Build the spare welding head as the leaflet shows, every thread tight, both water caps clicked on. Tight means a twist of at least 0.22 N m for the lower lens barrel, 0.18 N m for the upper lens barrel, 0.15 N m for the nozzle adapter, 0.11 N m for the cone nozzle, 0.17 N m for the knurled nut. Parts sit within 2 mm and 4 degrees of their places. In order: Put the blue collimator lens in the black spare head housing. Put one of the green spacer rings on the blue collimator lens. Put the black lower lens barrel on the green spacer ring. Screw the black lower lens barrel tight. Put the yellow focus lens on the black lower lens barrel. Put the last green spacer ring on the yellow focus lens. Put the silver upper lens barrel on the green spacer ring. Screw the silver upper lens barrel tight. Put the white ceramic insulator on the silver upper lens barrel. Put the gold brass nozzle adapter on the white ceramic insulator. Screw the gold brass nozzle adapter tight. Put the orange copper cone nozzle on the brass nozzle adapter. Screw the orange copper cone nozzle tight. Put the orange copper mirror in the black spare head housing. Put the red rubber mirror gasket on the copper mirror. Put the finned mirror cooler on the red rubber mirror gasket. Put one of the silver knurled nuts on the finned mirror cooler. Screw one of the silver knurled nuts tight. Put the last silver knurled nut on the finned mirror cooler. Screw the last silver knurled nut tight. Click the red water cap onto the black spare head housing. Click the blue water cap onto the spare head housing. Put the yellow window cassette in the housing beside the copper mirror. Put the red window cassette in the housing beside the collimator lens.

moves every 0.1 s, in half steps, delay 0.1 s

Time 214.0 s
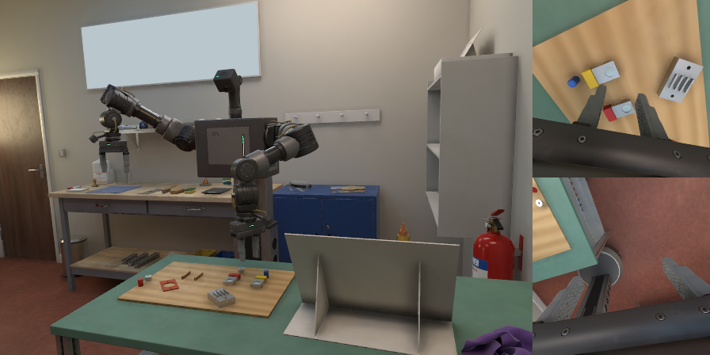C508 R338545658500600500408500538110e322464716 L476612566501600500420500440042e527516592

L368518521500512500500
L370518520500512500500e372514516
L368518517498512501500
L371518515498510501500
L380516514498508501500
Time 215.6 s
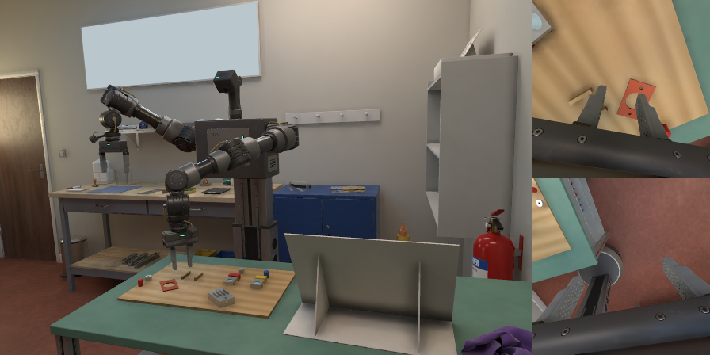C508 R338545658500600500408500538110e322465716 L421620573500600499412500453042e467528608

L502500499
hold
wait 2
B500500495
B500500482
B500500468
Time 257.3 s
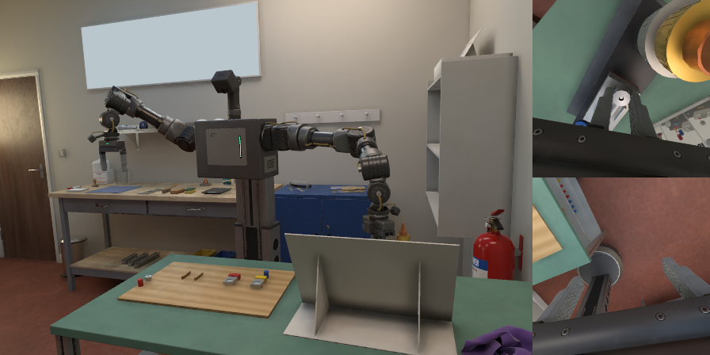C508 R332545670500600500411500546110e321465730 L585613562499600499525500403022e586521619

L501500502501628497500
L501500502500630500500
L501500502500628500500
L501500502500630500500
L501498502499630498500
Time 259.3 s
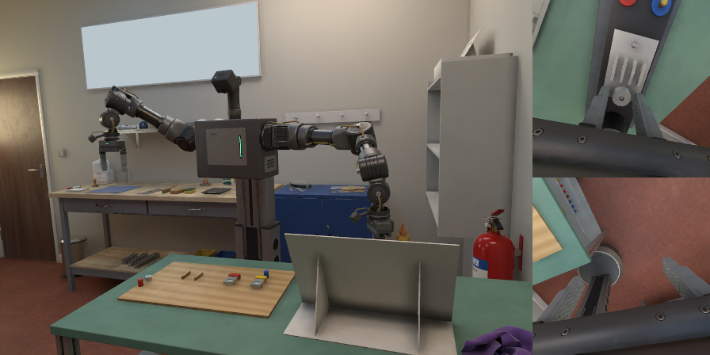C508 R332545670500600500411500546110e321465729 L585613562500600500495500600033e585518618

L501500502500406500500
L501500502500378500500e503500501
L501500502500370500500
L499498498500368500500
L500500500500368500500
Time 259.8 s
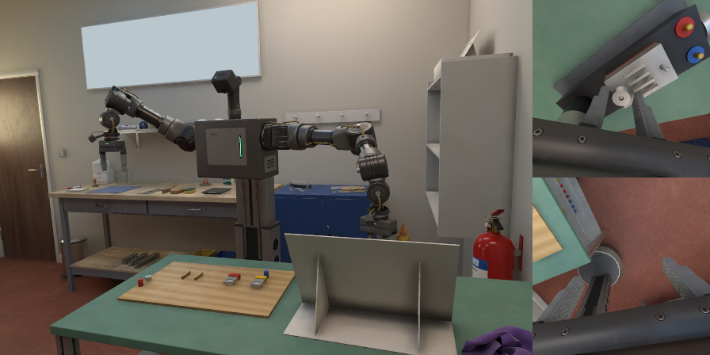C508 R332545670500600500411500546110e321465729 L585613562500600500423500564033e586518618

L500500500500368500500
L500500500500370500500
L500500500500370500500
L500500500500372500500
L501500502500370500500
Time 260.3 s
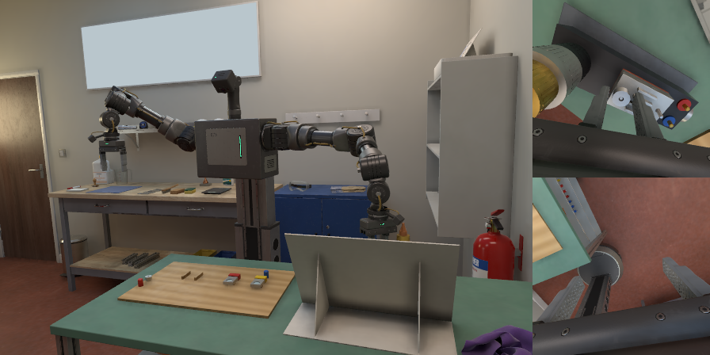C508 R332545670500600500411500546110e321465729 L585613562500600500408500460033e586520619

L501500502500370500500e502498499
L501500502500370500500
L499498498500370500500
L498498501500370500500
L500500500500370500500
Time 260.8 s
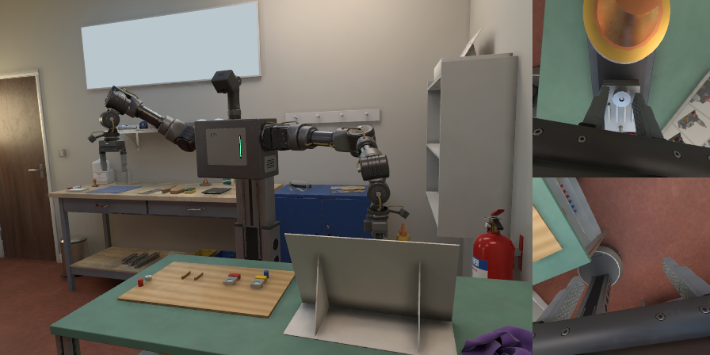C508 R332545670500600500411500546110e321465730 L585613562500600500494500400033e586520619

L500500500500370500500
L500500500501370502500
L498500501500370500500
L500500500500370500500
L500500500500370500500e499496503
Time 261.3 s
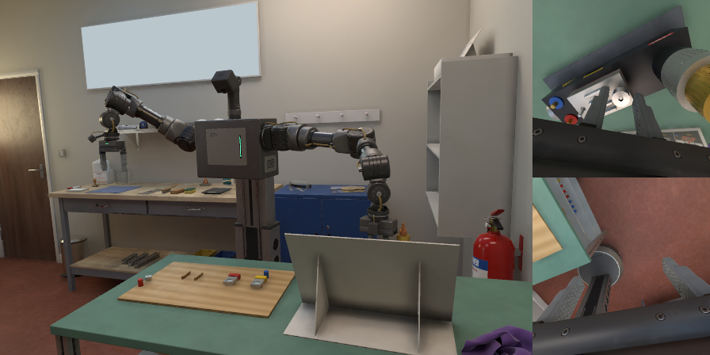C508 R332545670500600500411500546110e321465730 L585613562500600500586500448033e586522619

L500498500498370501500
L498498501498372501500
L501500502500370500500
L500500500500370500500
L500500500500376500466
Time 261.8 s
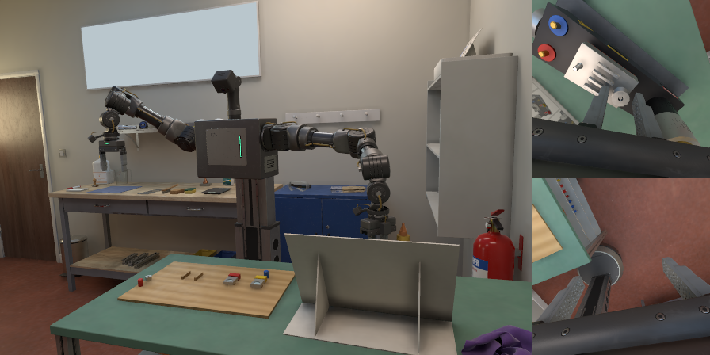C508 R332545670500600500411500546110e321465729 L585613562500600500586500552033e586522619

L500500500501410502500
L500500500501450502500
hold
hold
L500500500500500500500
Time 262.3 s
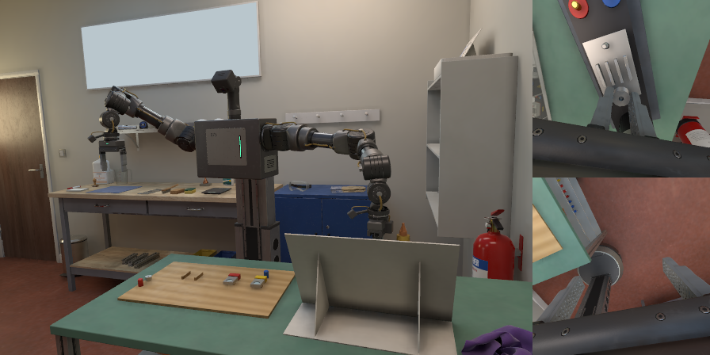C508 R332545670500600500411500546110e321465729 L585613562500600500546500589022e586523619

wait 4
L501500502499548498500
L501500502499598498500
L501500502500628500500
L501500502500630500500
L501500502500630500500e501490497
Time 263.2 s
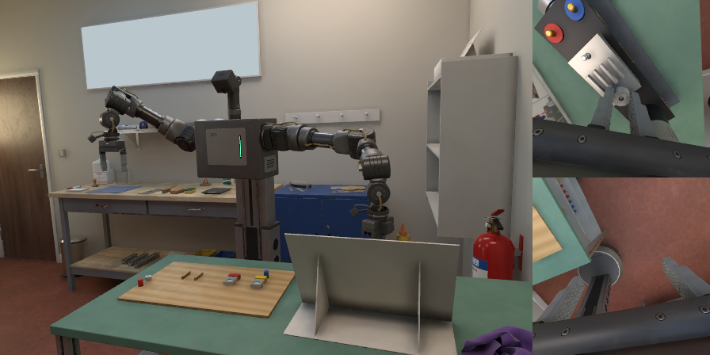C508 R332545670500600500411500546110e321465729 L585613562500600500584500554021e586523619

L501500502500632500500
L501500502500632500500
L501500502500630500500
L501500502500630500500
L501500502500628500500
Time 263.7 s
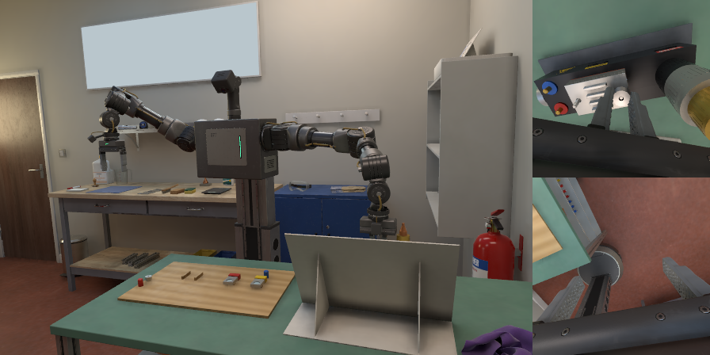C508 R332545670500600500411500546110e321465730 L585613562500600500586500450021e586522619

L501500502500630500500
L501500502499630498500
L501500502499630498500
L501500502499632498500e502490499
L501500502500630500500
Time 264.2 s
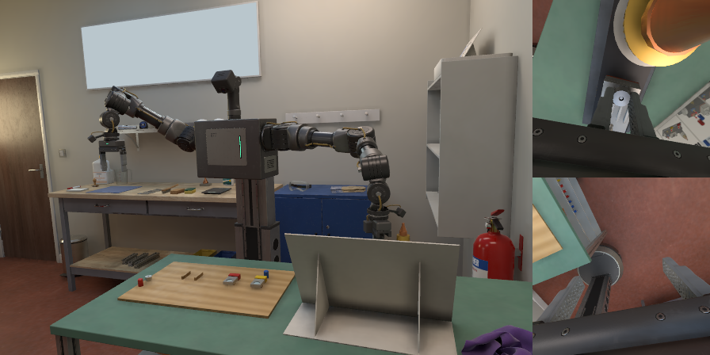C508 R332545670500600500411500546110e321465730 L585613562500600500495500400021e586521619

L501500502500630500500
L501500502500628500500
L501500502499630498500
L501500502499630498500
L501500502500630500500
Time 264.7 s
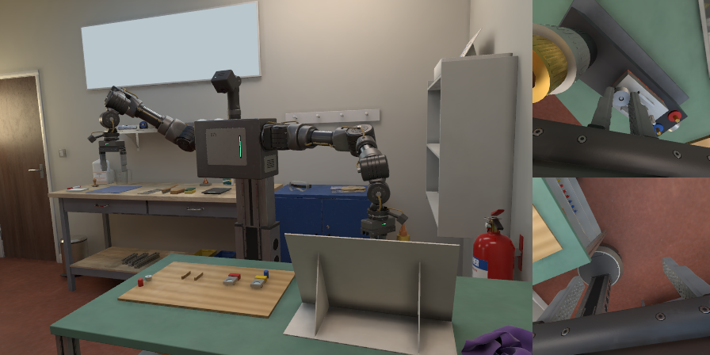C508 R332545670500600500411500546110e321465729 L585613562500600500409500458021e586520619

L500500500500632500500
L500500500500632500500e498490497
L500500500500630500500
L501500502500630500500
L501500502500632500500
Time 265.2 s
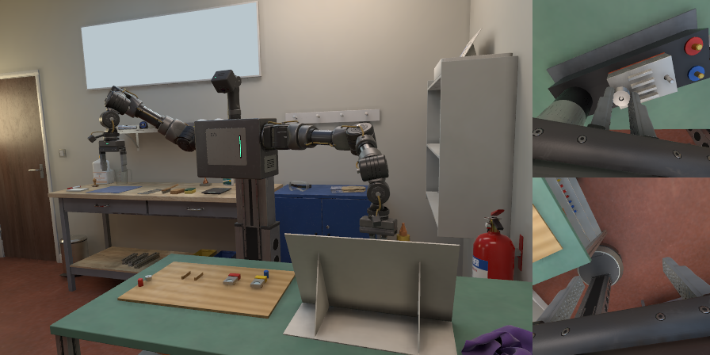C508 R332545670500600500411500546110e321465729 L585613562500600500421500562021e585518618

L501500502500622500500
L501500502500588500500
L501500502500546500512
hold
L500500500500504500500
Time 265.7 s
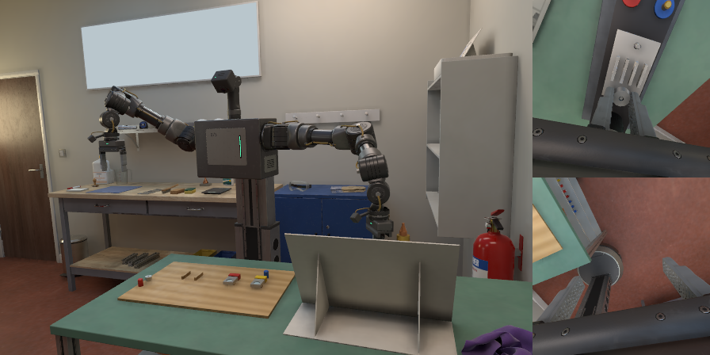C508 R332545670500600500411500546110e321465729 L585613562500600500493500600021e585518618

hold
L499498498500492500500
L500498500500452500500
L500500500500406500500
L500500500500376500500
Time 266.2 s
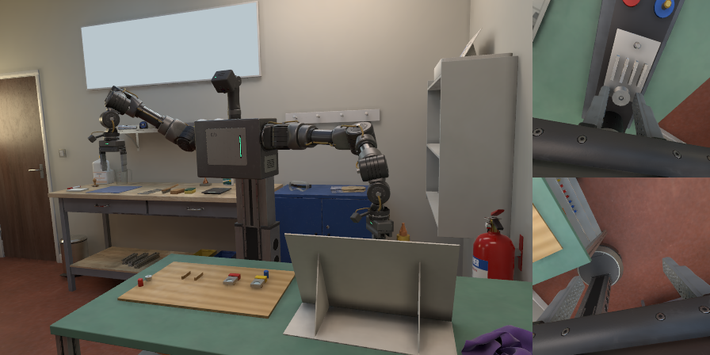C508 R332545670500600500411500546110e321465729 L585613562500600500485500599033e585518618

L500500500500368500500
L498500501500370500500e503500501
L498500501500372500500
L500498500500372500500
L501500502500370500500
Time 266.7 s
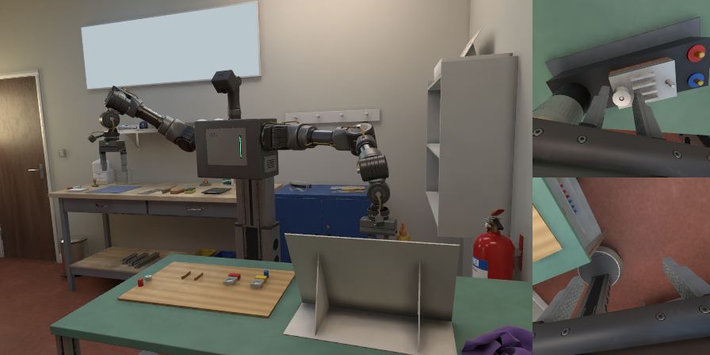C508 R332545670500600500411500546110e321465730 L585613562500600500406500535033e585519618

L501500502500370500500
L500500500500370500500
L500500500500370500500
L500500500500368500500
L500500500500370500500e500500500
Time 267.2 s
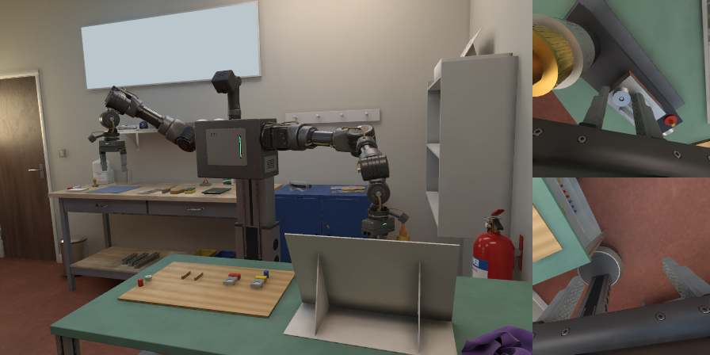C508 R332545670500600500411500546110e321465730 L585613562500600499427500432033e586521619

L500500500500370500500
L500498500500372500500
L501500502501370502500
L500500500501370502500
L500500500500370500500
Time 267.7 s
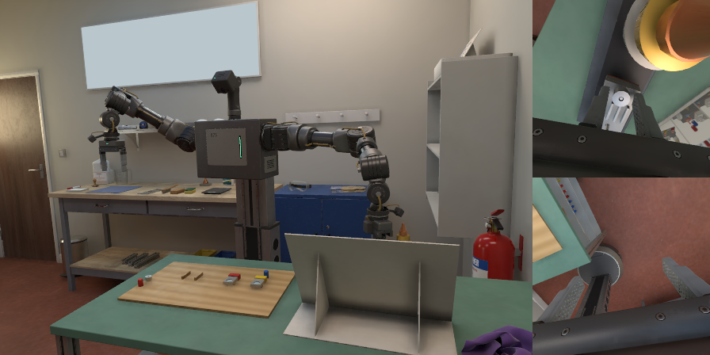C508 R332545670500600500411500546110e321465730 L585613562500600500527500404033e586521619

L498498501500370500500
L498498501500376500466e501498504
L500500500500410500500
L500500500500450500500
L500500500500482500500
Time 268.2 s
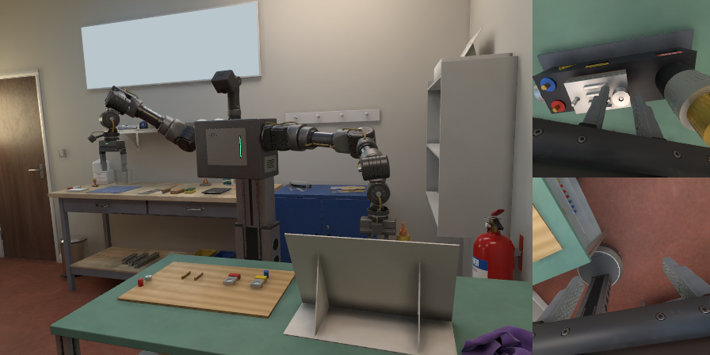C508 R332545670500600500411500546110e321465729 L585613562500600500596500471033e586522619

hold
hold
hold
hold
L500500500500544500500
L500500500500588500500
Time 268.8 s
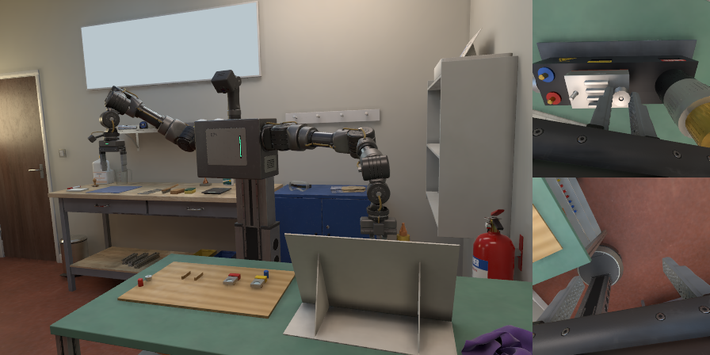C508 R332545670500600500411500546110e321465730 L585613562500600500597500477023e586522619

L500500500500614500500
L500500500500616500500
L500500500500616500500
L500500500500616500500
L500500500500616500500
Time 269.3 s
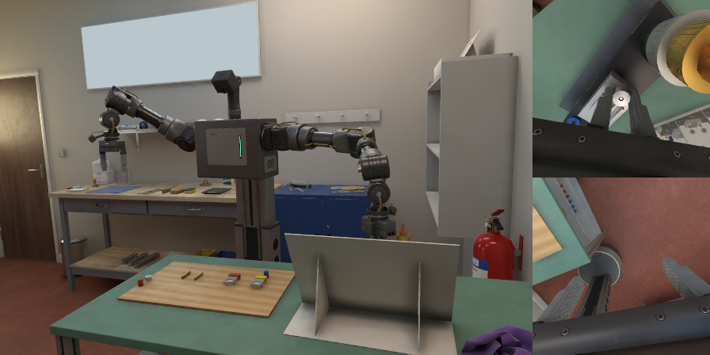C508 R332545670500600500411500546110e321465730 L585613562500600500540500408023e586522619

L500500500500618500500e499490498
L500500500500618500500
L501500502500616500500
L501500502500616500500
L501500502500616500500
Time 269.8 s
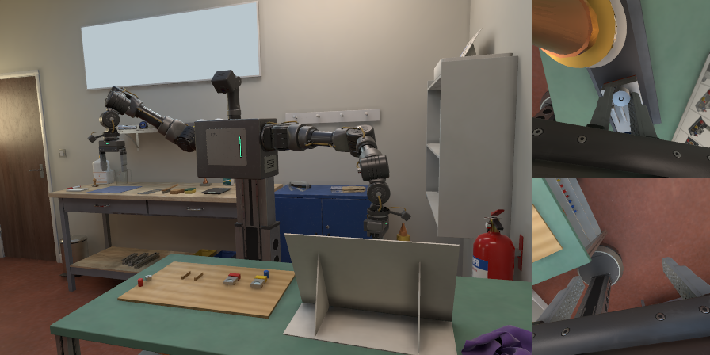C508 R332545670500600500411500546110e321465730 L585613562500600500446500416023e586520618

L501500502500618500500
L500500500500618500500
L500500500500616500500
L500500500500614500500
L501500502500594500500e500492500
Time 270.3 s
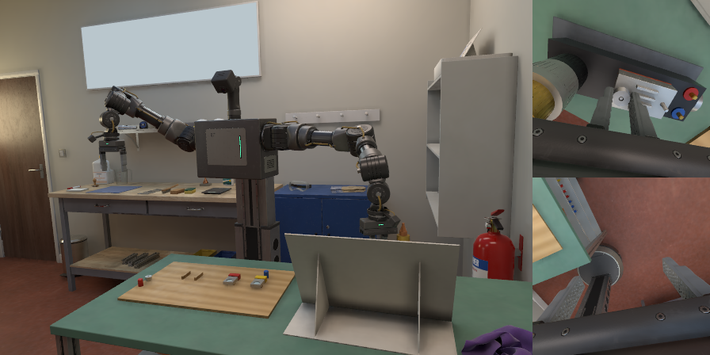C508 R332545670500600500411500546110e321465730 L585613562500600500400500499023e585520618

L501500502500574500500
L500500500500562500500
L500500500500554500500
L500500500500536500500
hold
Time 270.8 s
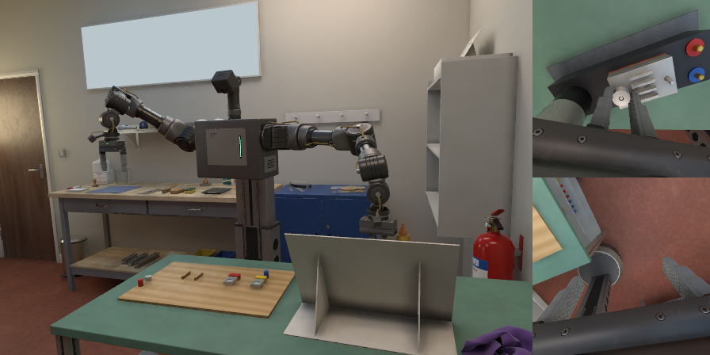C508 R332545670500600500411500546110e321465730 L585613562500600500416500554022e585519618

hold
hold
L500500500500516500500
L500500500500532500500
L500500500498540501500
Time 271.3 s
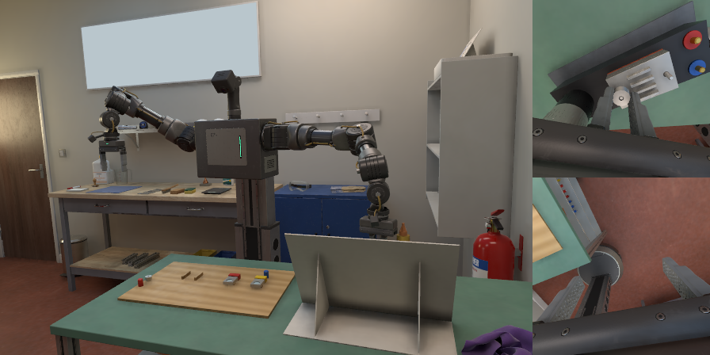C508 R332545670500600500411500546110e321465730 L585613562500600500421500562022e585519618

L500500500498538501500
L500500500500528500500
hold
hold
hold
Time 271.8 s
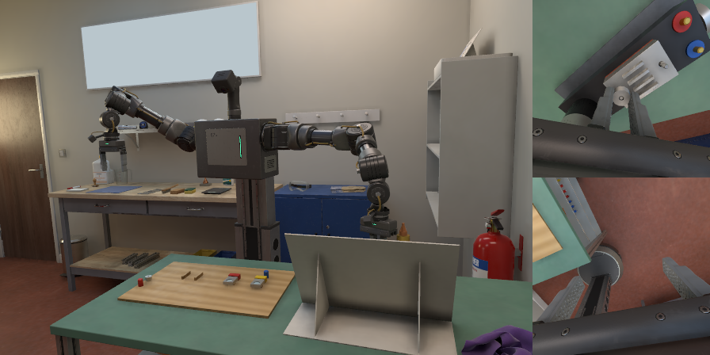C508 R332545670500600500411500546110e321465730 L585613562500600500436500577021e585519618

L500500500500502500512
hold
hold
hold
L497490502
L494474502
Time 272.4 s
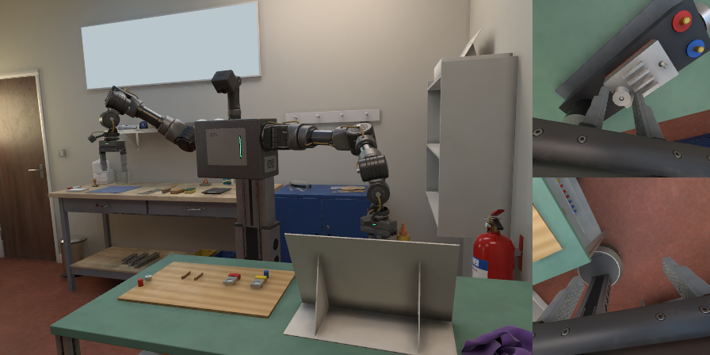C508 R332545670500600500411500546110e321465730 L585614562500600500436500577033e585519618

L473458503500498500500
L444446506500496500500
L410446508500496500500
L388456511500496500500
Re500500500 L373470511500496500500e479482478
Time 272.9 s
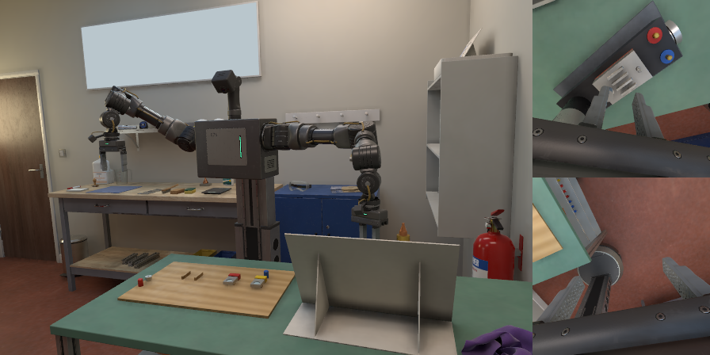C508 R332545670500600500411500546110e321465729 L576604563500600499435500576033e587516620

L369482511500494500500
L367490512501494502500
L368496514503494501500
L367500512501494502500e440486448
L366502514501494502500e431478445
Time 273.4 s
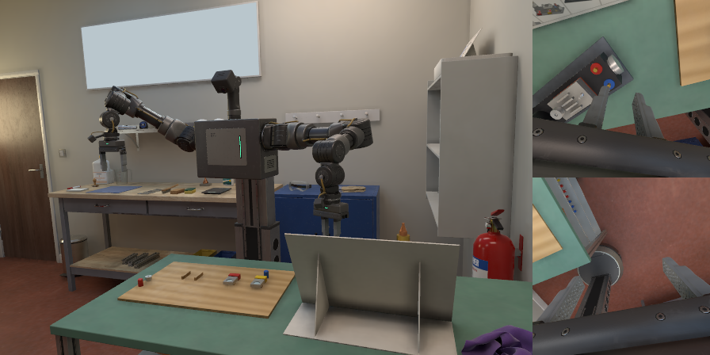C508 R332545670500600500411500546110e321465729 L545599566500600499432501573033e579513612

L367504512501494502500e423480445
L366506514500492500500e419488445
L367508512500492500500
L367508512501492502500
L367510512501494502500
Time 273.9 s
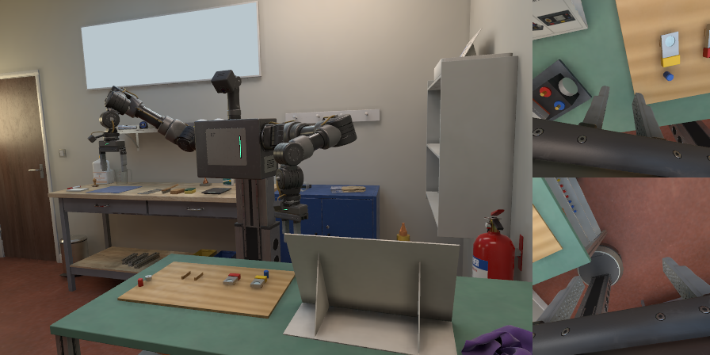C508 R332545670500600500411500546110e321465729 L512600569501600499427501569033e560509599

L370512513500494500500
L370512513500494500500
L367512512500492500500e385506470
L369512511500492500500e380504478
L367514512498494501500
